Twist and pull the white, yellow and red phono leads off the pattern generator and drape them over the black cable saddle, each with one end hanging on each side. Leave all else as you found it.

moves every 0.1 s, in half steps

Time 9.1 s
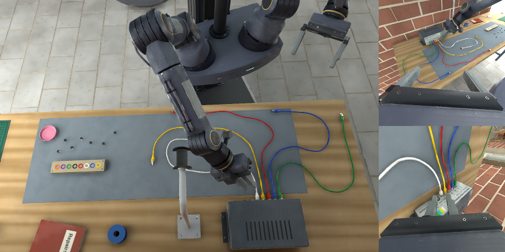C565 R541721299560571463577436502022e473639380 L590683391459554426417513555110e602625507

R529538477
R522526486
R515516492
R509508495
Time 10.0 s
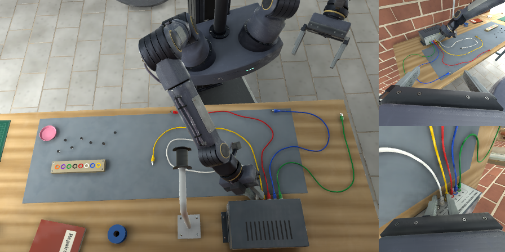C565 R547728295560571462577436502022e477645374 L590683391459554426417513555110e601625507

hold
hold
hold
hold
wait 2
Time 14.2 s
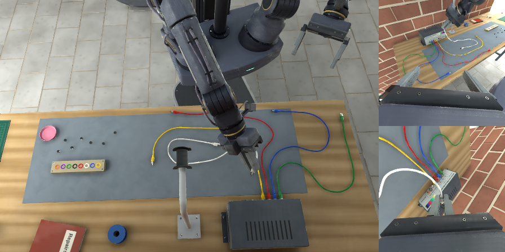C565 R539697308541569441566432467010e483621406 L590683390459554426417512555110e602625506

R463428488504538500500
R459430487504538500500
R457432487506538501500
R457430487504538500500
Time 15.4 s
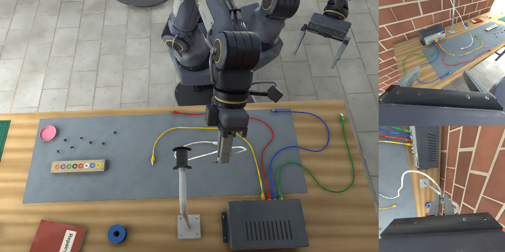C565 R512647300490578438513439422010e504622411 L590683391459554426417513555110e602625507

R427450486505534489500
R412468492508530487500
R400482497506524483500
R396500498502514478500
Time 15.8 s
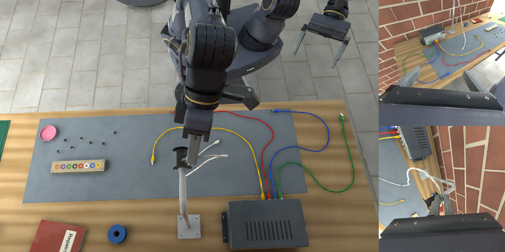C565 R494640297485582445488443419010e499625401 L590683390459554426417512555110e601625507

R401522499499506476500
R411546500495502473500
R428568500495502471500
R448584500495502471500
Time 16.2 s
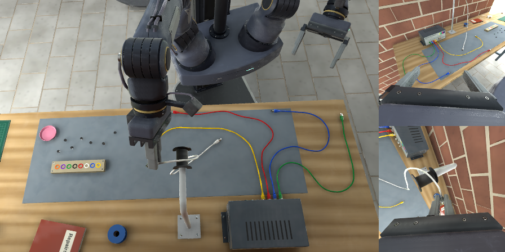C565 R476649297499583444475445420010e486622405 L590683391459554426417513555110e601625507

R460596501497502472500
R475598507499500474500
R481604512501500474500
R489602511503500474500
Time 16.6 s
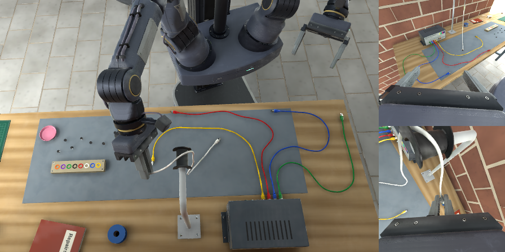C565 R469671297516580443463451421010e477621407 L590683390459554426417512555110e602625506

R495604509503498476500e484510482
R499606508502498478500
R505606507502498482500
R511606507504498484500
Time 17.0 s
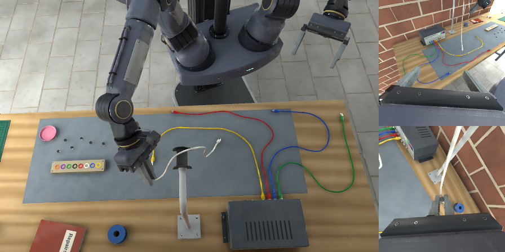C565 R469694299529578445457459420010e474624402 L590683390459554426417513555110e602625507

R515604508504498486500
R517592508501498488500
R517578508501498490500
R513556508501498494500
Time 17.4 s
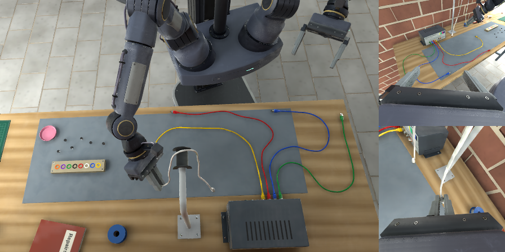C565 R473714300537576447455465418010e471629395 L590683390459554426417513555110e602625507

R509534507
R506512505
hold
R500498502
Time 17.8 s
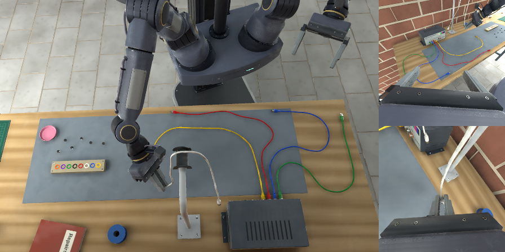C565 R474719300538576447455465418010e471630393 L590683391459554426417513555110e601625507

hold
hold
hold
hold
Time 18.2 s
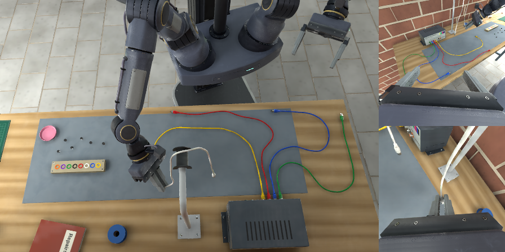C565 R474719300538576447455465418010e471630393 L590683390459554426417513555110e602625506

hold
hold
hold
hold
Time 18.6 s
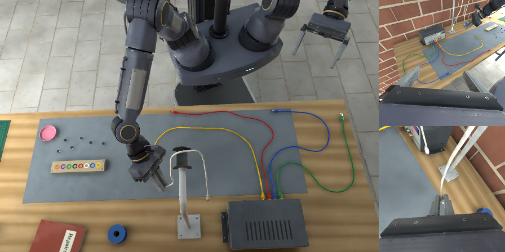C565 R474719300538576447455465418010e471630393 L590683390459554426417513555110e602625506

hold
R500498502500500498540
hold
hold
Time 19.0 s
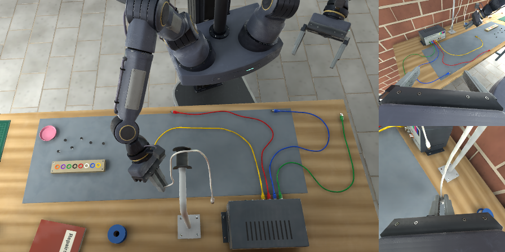C565 R474719300539575447454466418010e471630393 L590683390459554426417513555110e602625506

hold
hold
hold
hold
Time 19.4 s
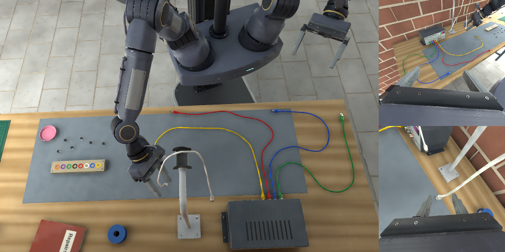C565 R474719300539575447454466418050e471630393 L590683390459554426417513555110e602625506

hold
hold
hold
hold
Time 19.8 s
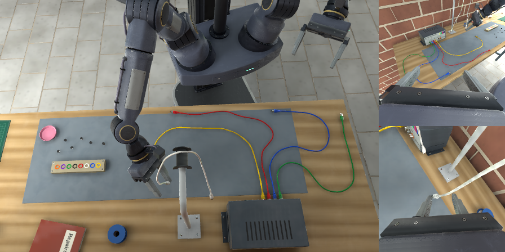C565 R474719300539575447454466418050e471630393 L590683390459554426417513555110e602625506

R481488510498496502500
R462478520495492506500
R449474543491486509500
R451478563487480511500
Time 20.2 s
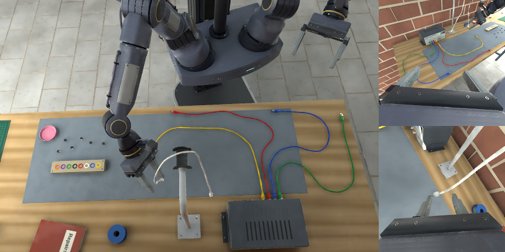C565 R467716305539575447461461417050e467628397 L590683390459554426417513555110e601625507

R475486578485474512500
R503494585482470514500
R526498573482470516500
R542498559482470516500
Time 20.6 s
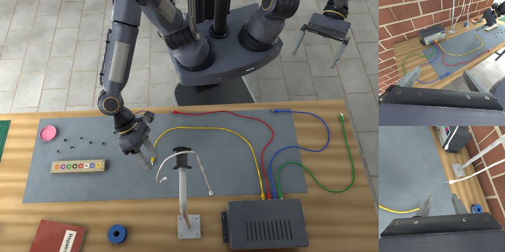C565 R466714321543572445482447417050e462623411 L590683391459554426417513555110e602625506

R563494551484470516500
R577488547484470514500
R586486544482470514500
R586490538482472516500
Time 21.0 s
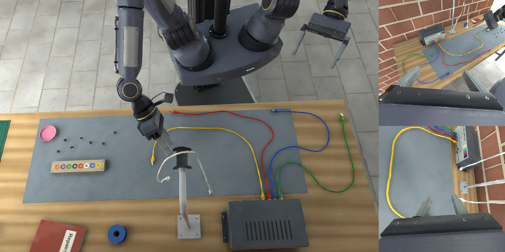C565 R481712331546570446507436423050e460620422 L590683391459554426417513555110e602625506

R585494528482472516500
R587496518482470514500
R584498503484470514500
R587500494484470514472
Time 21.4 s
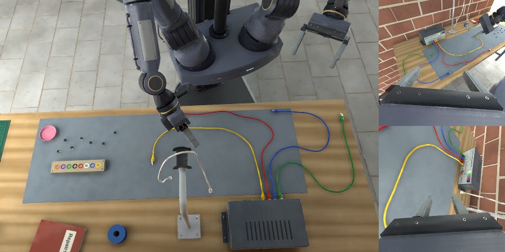C565 R500712335550569447531429436050e460620424 L590683391459554426417513555110e602625506

R586500484482472514500
R581498475482472514500
R576498468482470516500
R569498463482470516500
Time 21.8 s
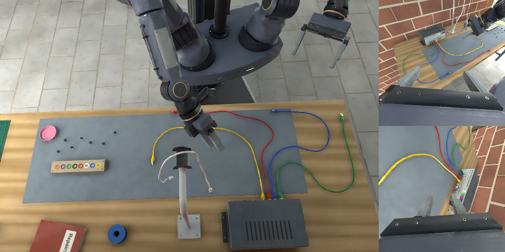C565 R518712329553568450551427455039e465621414 L590683391459554426417513555110e602625507

R565502459482472514500
R562506451482472514500e541514440
R559512442482472514500e546520435
R560516434480470514500e546530429
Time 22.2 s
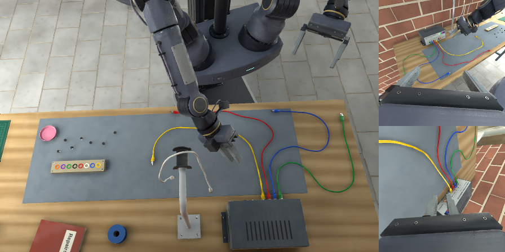C565 R532714318556568453567429477022e474624401 L590683391459554426417513555110e602625506

R552520431483474512500e542536432
R546518433485476512500e539536438
R534514446487480511500
R520510462491488507500
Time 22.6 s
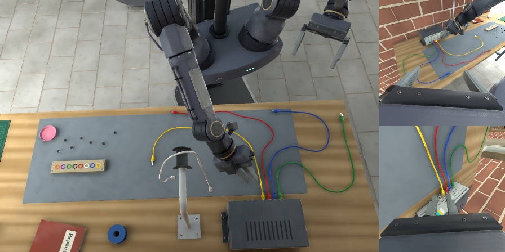C565 R542718304558568456576435498022e482631388 L590683390459554426417513555110e602625507

R508504479
R503500492498498500500
R498498498
hold
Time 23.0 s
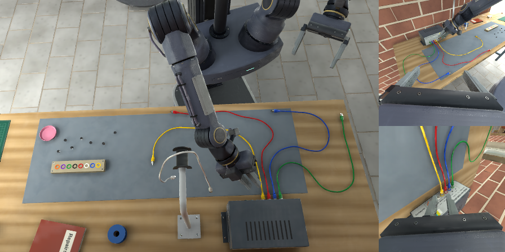C565 R543719301558568456577436502022e484633386 L590683391459554426417513555110e602625507

R500498502
hold
R502500500
R513514489
R524530481
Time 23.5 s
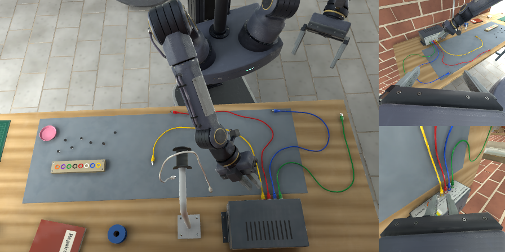C565 R544720300559568456576435502022e485635384 L590683391459554426417513555110e602625507

R529536479
R524530481
R518522484
R513514489
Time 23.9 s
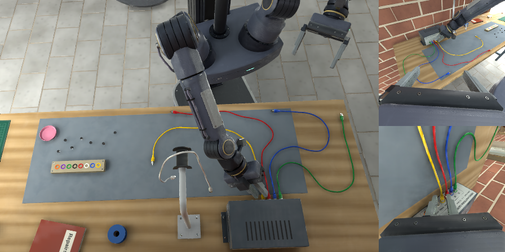C565 R550727295558568456576436502022e489640378 L590683390459554426417513555110e602625507

R509508495
R504504498
hold
hold
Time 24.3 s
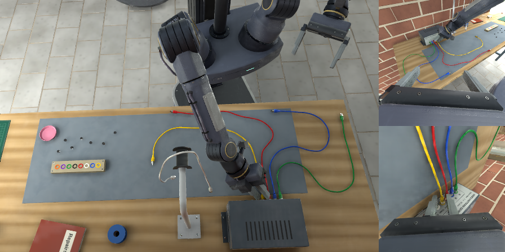C565 R551728295559568456576435502022e489642377 L590683391459554426417513555110e602625507

R500500502500500500478
hold
hold
hold
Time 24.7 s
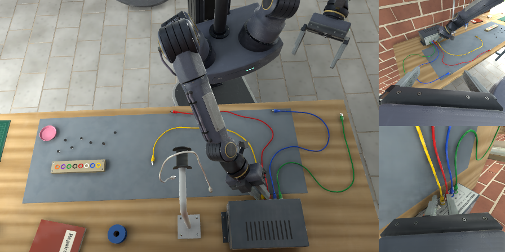C565 R551728295559568456576435502020e489642377 L590683391459554426417513555110e602625507

hold
hold
hold
hold
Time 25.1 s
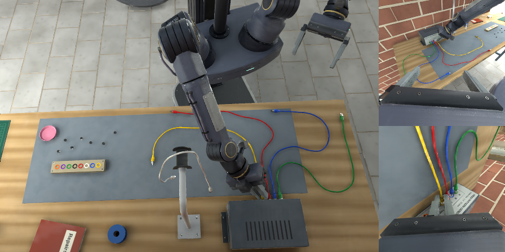C565 R551728295559568456576435502010e489642377 L590683391459554426417513555110e602625507

hold
hold
R500500502499500492500
R499500506500500480500
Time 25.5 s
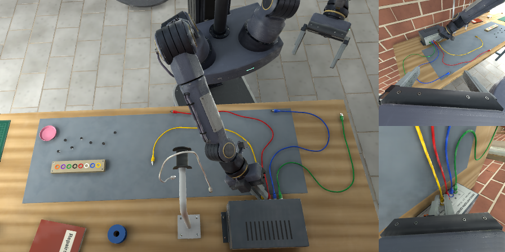C565 R551728295562565456573432502010e487642376 L590683391459554426417513555110e602625507

R499500508501500470500
R499500510502500466500
R501500512504498466500
R501498512504498468500e440546483
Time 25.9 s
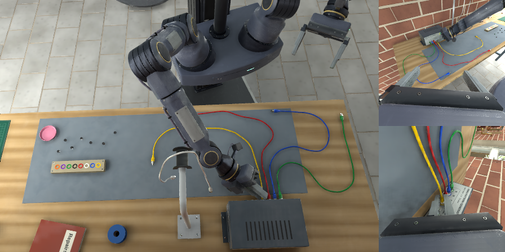C565 R552728295576548456555416502010e470652371 L590683390459554426417512555110e602625507

R498498514503498476500
R498500514501498488500
R500500516501498508500
R500502516501498526500
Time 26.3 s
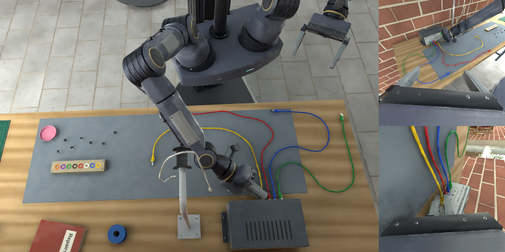C565 R551728295576547455553415501010e466655370 L590683390459554426417513555110e601625507

R500502518502498534500
R498502516502498536500
R498500516500498532500
R498500516501498524500
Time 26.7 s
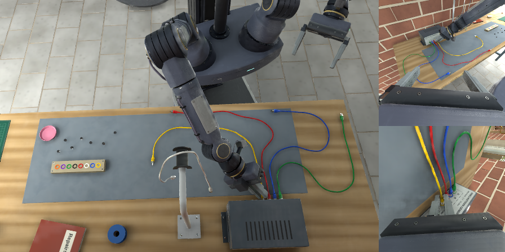C565 R551728296563563455571430501010e481644375 L590683390459554426417513555110e601625507

R498500516501498506500
R499500508501498490500
R500500504501500476500
R499498506501500472500
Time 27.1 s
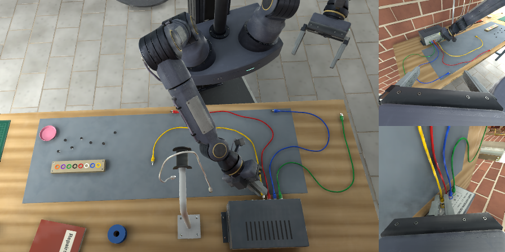C565 R551729298569558456565424501010e477645375 L590683391459554426417512555110e601625507

R499496512499500476500
R500494518
R499498524500500504500
R499498526500500514500
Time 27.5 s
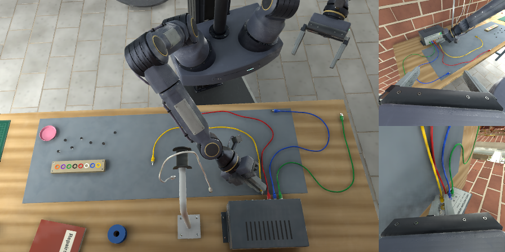C565 R551729302571555456561421501010e468649373 L590683390459554426417513555110e601625507

R500498518501500512500
hold
hold
hold
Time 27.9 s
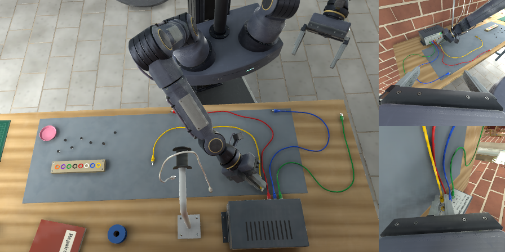C565 R551728303569557456564423501010e471646375 L590683390459554426417513555110e601625507

R495474511500508504500
R488450521499516510500
R485436526501522512500
R487430527501526512500
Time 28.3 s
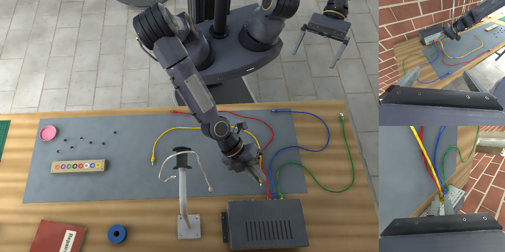C565 R549718307559562448569428493010e475636384 L590683391459554426417513555110e601625507

R486428521501528510500
R487432513503528506500e573444583
R487434507506528505500e574458579
R482430500506532505500e580468579
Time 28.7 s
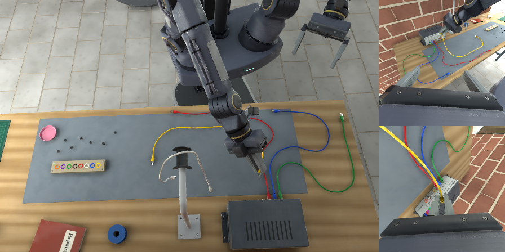C565 R546704309545566439569431476010e490623402 L590683390459554426417513555110e602625506

R472426495506536503500
R463426490504538502500
R457426487504538502500
R451428486504538500500
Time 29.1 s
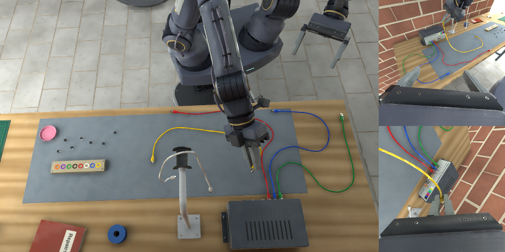C565 R538688307527568432560433456010e506620418 L590683391459554426417512555110e602625506

R449432486504538500500
R447432484506538501500
R447430486506538501500
R449428486504538500500
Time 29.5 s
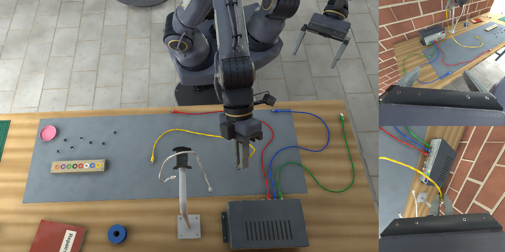C565 R527673304507571430545435438010e518623423 L590683390459554426417512555110e602625506

R451422488504538498500
R453416489504538498500
R455412489506538497500
R455414489507536495500
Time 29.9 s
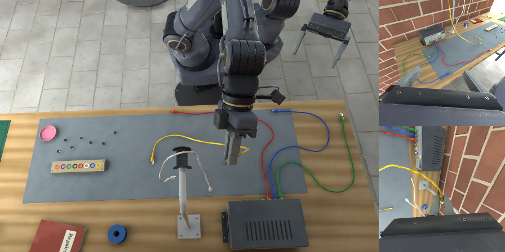C565 R518655301489574434524437426010e524627418 L590683391459554426417513555110e602625506

R449418488507536493500
R441432485507536493500
R431446484507536491500
R415462488506532487500
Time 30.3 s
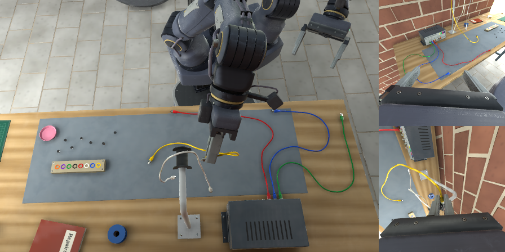C565 R504642298477579443499441419010e520631403 L590683390459554426417512555110e602625507

R400474497506526483500
R395494500504516478500
R398514499501508476500
R407540500497504473500e458480511
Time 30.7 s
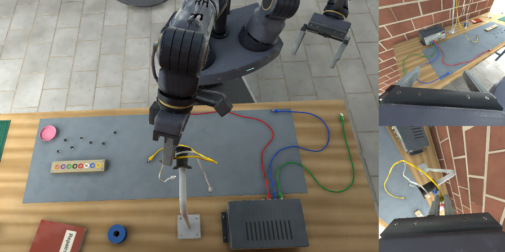C565 R483642297485583447480445419010e506629397 L590683391459554426417513555110e601625507

R424560499493502471500e469480521
R439580501493502471500
R458590501497502473500
R472600503499502474500
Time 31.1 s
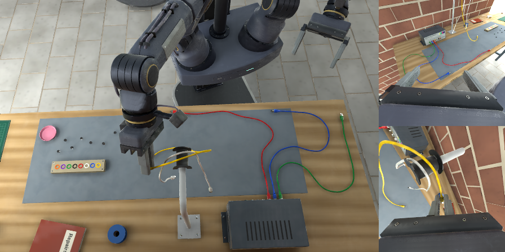C565 R471660297502583444468448421010e500625401 L590683391459554426417512555110e602625507

R479604504501500474500
R485606506501498474500
R491606505503498474500e472504483
R497604506502498478500e477510475
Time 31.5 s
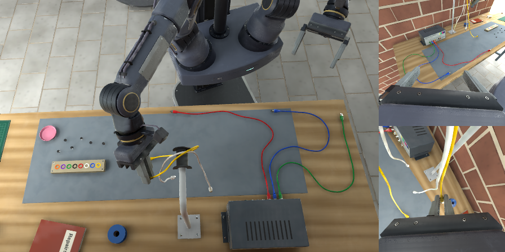C565 R468684297518582446459456420010e493625400 L590683390459554426417513555110e602625506

R504604504502498480500e479514473
R509604505502498482500
R513606506504498484500
R517598506503498488500
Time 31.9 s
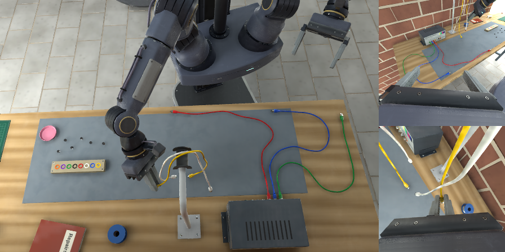C565 R471707298529580448455463418010e489628393 L590683390459554426417513555110e602625506

R517582506501498490500
R515562506
R510538503500498496500
R506518503
